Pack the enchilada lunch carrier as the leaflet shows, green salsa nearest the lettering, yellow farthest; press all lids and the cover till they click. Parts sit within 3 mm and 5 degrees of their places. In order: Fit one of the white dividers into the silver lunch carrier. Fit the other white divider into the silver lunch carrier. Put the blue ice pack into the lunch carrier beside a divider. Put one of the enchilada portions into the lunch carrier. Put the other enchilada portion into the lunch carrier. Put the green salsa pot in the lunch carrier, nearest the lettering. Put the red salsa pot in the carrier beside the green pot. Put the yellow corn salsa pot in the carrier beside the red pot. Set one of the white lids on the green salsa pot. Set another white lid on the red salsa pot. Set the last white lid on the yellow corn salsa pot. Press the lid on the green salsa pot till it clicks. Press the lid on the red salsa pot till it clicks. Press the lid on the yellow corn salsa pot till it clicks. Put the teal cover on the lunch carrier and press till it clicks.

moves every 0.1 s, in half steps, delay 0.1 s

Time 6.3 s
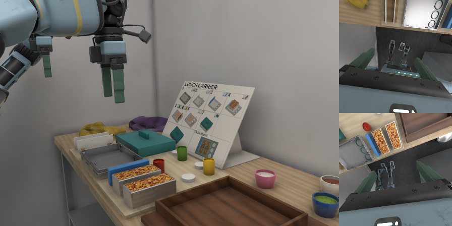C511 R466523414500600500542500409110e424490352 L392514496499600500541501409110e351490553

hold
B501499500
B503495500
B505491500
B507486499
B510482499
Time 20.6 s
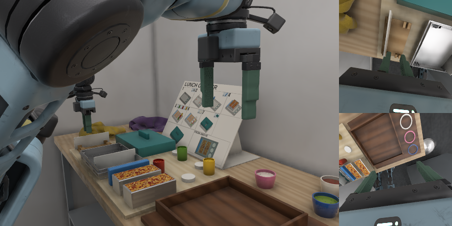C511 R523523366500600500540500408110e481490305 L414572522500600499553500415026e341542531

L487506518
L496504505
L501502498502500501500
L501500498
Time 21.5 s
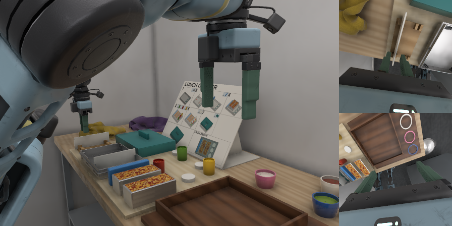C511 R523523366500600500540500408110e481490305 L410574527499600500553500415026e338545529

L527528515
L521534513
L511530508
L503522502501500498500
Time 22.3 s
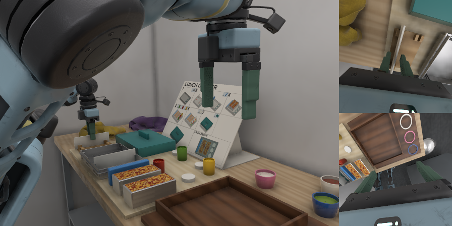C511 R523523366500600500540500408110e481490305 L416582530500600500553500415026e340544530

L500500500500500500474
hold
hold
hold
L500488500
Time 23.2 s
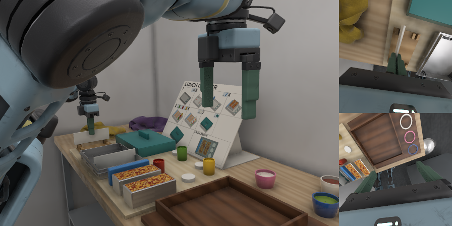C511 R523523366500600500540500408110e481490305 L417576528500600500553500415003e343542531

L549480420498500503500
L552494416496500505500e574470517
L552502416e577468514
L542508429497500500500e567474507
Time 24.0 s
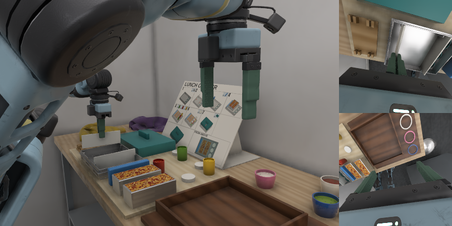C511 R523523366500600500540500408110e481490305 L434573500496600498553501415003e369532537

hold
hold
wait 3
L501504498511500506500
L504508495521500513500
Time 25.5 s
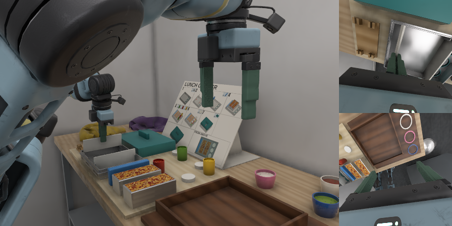C511 R523523366500600500540500408110e481490305 L435576499490598515552518416003e379530537

L504504495
L504504495
L500502500491500496500
L498502503481500489500
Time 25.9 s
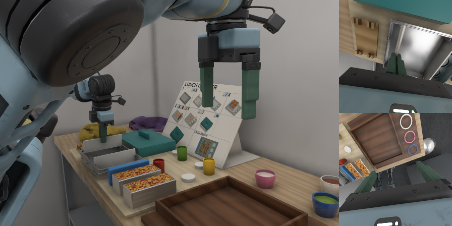C511 R523523366500600500540500408110e481490305 L435576499490598515552518416003e380530537

L495502506478500486500
L495502506482500487500
L498500506490500493500
hold
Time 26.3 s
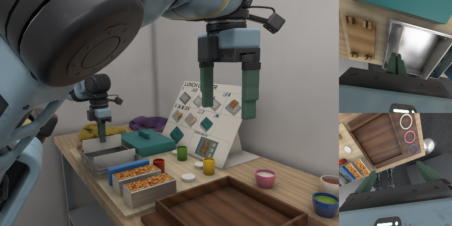C511 R523523366500600500540500408110e481490305 L434577500499600501553501415003e369534537

hold
L500514500
L500526500
L500528500
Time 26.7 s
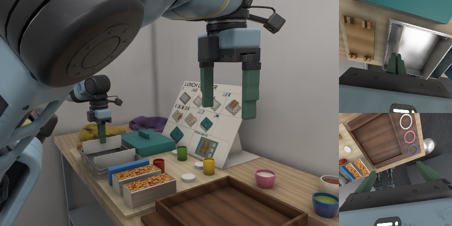C511 R523523366500600500540500408110e481490305 L434579500499600500553500415003e368534537

L500522500
L500512500
L500504500
hold
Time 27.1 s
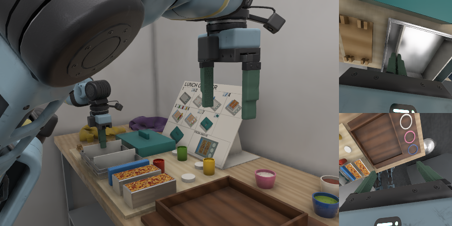C511 R523523366500600500540500408110e481490305 L434583500499600500553500415003e367536537

hold
L500500500500500500523
hold
hold
hold
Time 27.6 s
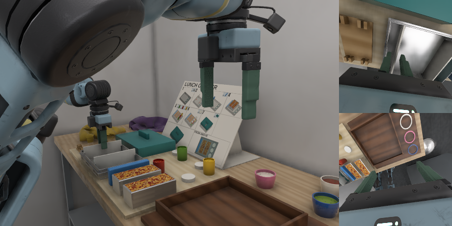C511 R523523366500600500540500408110e481490305 L434583500499600500553500415026e367536537

L501486498
L502460497
L512448477e528470499
L530456443
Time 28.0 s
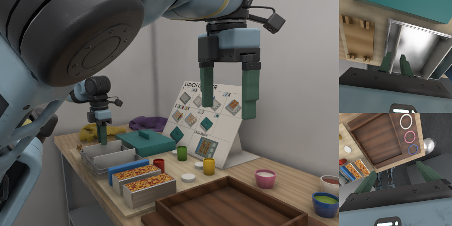C511 R523523366500600500540500408110e481490305 L435577499500600500553500415026e368535537

L543470418
L549486407
L550496405
L547500406497500500500e605468468
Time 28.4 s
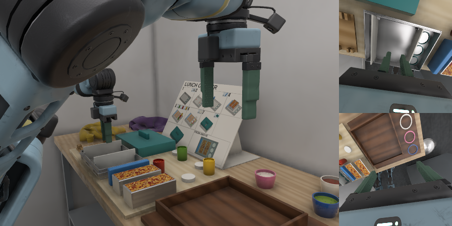C511 R524523366500600500540500408110e481490305 L444572481499600501553501415026e387526536

L547502406e601468460
L547500406e601472450
L547502406e599480444
L548504408e592484439
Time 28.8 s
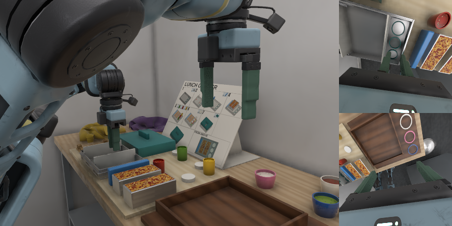C511 R523524366500600500540500408110e481490305 L454572460498600500553501415026e411519527

L541508421e574486443
L529516444e552496456
L515516469e529506477
hold
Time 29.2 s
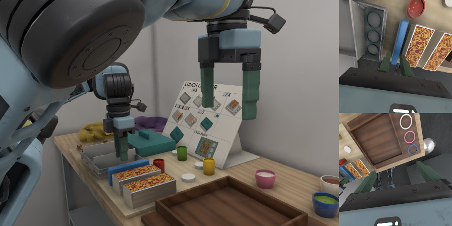C511 R524524366500600500540500408110e481490305 L462574445498600500553501415026e428517515

L501500498
hold
L500500500
hold
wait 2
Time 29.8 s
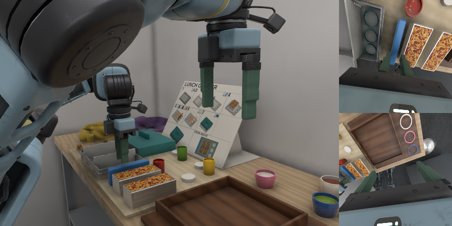C511 R523523366500600500540500408110e481490305 L462575444499600500553500415026e429517514

L513514512
L525526521
L520530517
L511524508
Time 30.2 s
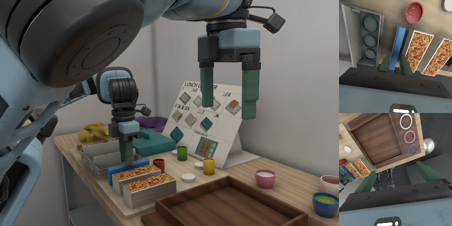C511 R523523366500600500540500408110e481490305 L466578447499600500553500415026e429520515

L505514504
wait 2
L500500500
L500500500501500498490
hold
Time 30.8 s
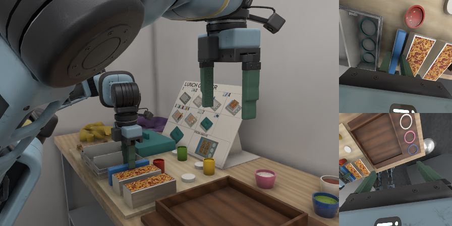C511 R523523366500600500540500408110e481490305 L467581448499600500553500415026e429522515

hold
hold
L500496500
L500476500500500500496
L500448500
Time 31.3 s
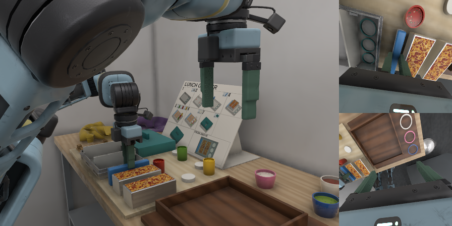C511 R523523366500600500540500408110e481490305 L467581448499600500553500415019e429522515

L498422503
L493408512e477456501
L477420538e456464520
L461444563e436484540
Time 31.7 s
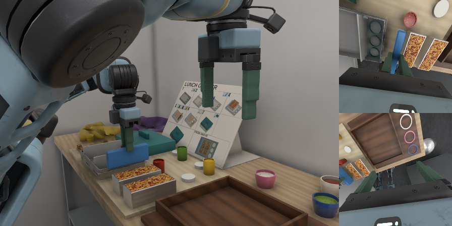C511 R524523366500600500540500408110e481490305 L466565449500600500553500415019e426514515

L451470580e423502550
L447488585e415516554
L446496587e410522551
L445498588500500503500
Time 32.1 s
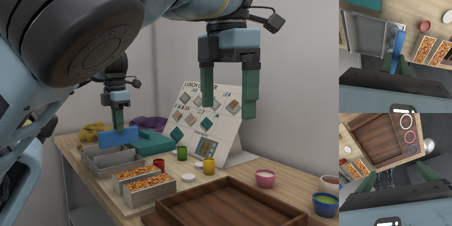C511 R523523366500600500540500408110e481490305 L456557465500600500553500415019e409514525

L445500588
L445502588
L446502587
L446510584
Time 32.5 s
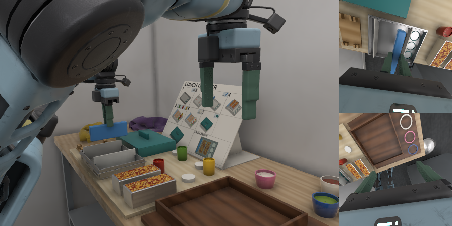C511 R523523366500600500540500408110e481490305 L444557485499600500553500415019e388522534

L450530578
L460548565
L476554539
L492548514
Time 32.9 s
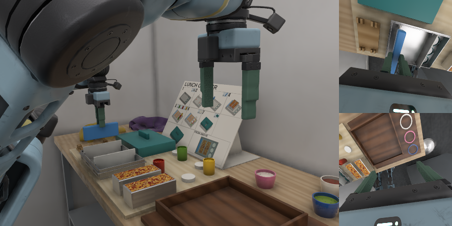C511 R523523366500600500540500408110e481490305 L433564501499600499553500415019e369531537

L500526503
hold
L501500498
hold
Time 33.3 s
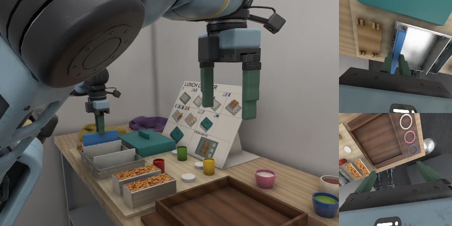C511 R523523366500600500540500408110e481490305 L432570503499600500553500415019e366534537

hold
L500498500
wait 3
L500508500
L501518498
L502526501
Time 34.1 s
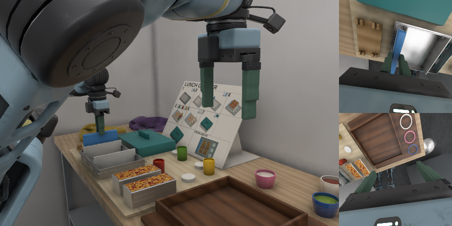C511 R523523366500600500540500408110e481490305 L432571503499600500553500415019e366534537

L500530503
L499528502
L497520500
hold
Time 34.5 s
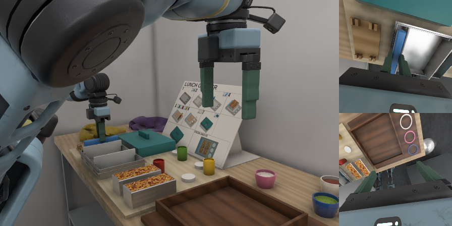C511 R523523366500600500540500408110e481490305 L432577504499600500553500415019e365536537

hold
hold
L502500501500500500540
L502500501500500500540
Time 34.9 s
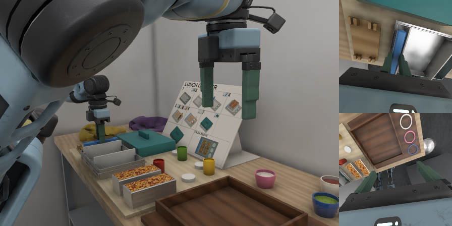C511 R523523366500600500540500408110e481490305 L432578503499600500553500415019e364537537

L500500500500500500540
L500500500500500500536
hold
hold
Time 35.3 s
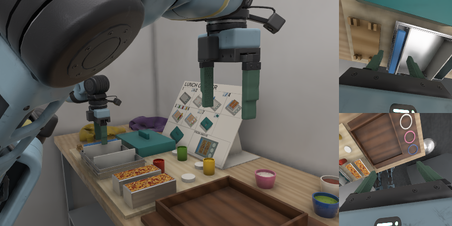C511 R523523366500600500540500408110e481490305 L432578504499600500553500415071e364537537

hold
hold
Re498500499 L504490491e510488500
L512474477
L524470453
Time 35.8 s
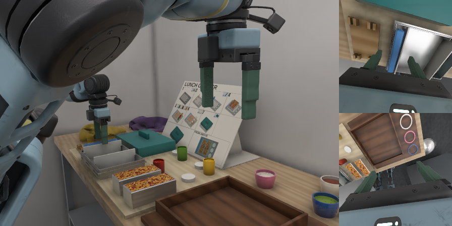C511 R523523366500600500540500408110e481490305 L433576502499600500553500415072e365536537

L539480427
L549490410
L551498404e612464483
L551500404e611464475
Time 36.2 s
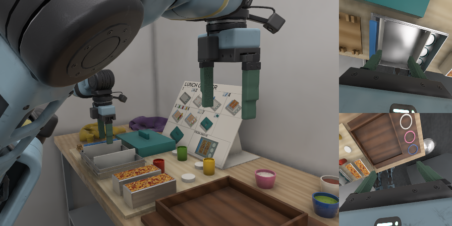C511 R523523366500600500540500408110e481490305 L442573486499600500553501415072e382530537

L550500405e609470466
L550500405e604472460
L550500405
L550500405
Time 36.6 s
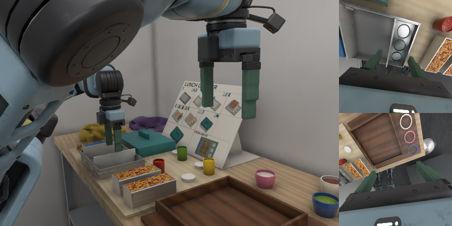C511 R523523366500600500540500408110e481490305 L453573465498600500553501415072e407522529

L550500405
L550502405e587486430
L549504407e576484427
L541510421500502497500
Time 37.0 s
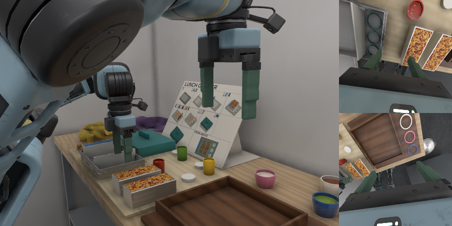C511 R523523366500600500540500408110e481490305 L464573444498600500553501415072e428519515

L529520444
L516520472
L506510492
L501502498
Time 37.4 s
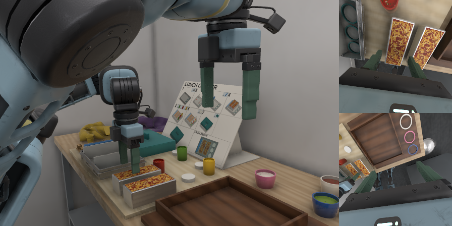C511 R524523366500600500540500408110e481490305 L469576433499600501552501415072e439519504

hold
hold
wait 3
L514510511500498500500
L526522519
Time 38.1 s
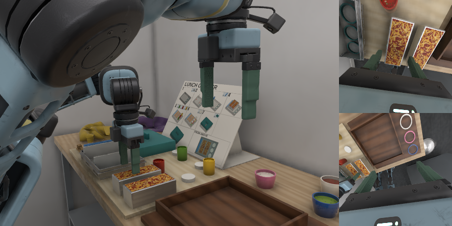C511 R523523366500600500540500408110e481490305 L469576433499600500552500415072e439519504

L521526515
L512522507
L506514502
hold
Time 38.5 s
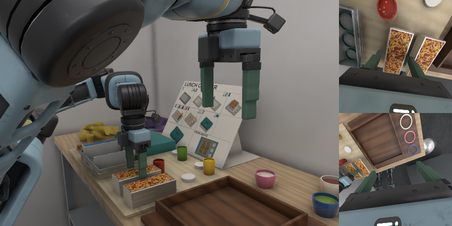C511 R524523366500600500540500408110e481490305 L474581436499600500553500415072e439522505

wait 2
L499500502500500500481
hold
L500500500
hold
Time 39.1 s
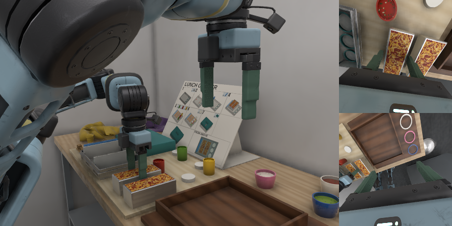C511 R523523366500600500540500408110e481490305 L474582436499600500553500415058e439523505

L500486500
L499464502
L491446516500500500496
L477436538e461464529
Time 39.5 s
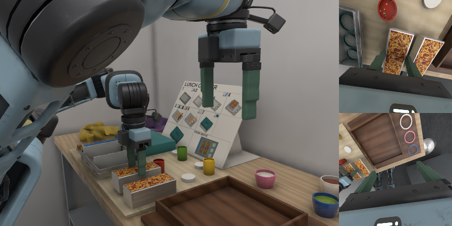C511 R524523366500600500540500408110e481490305 L474579436499600500553501415056e439521505

L463444560
L454464576
L448482584
L447490585
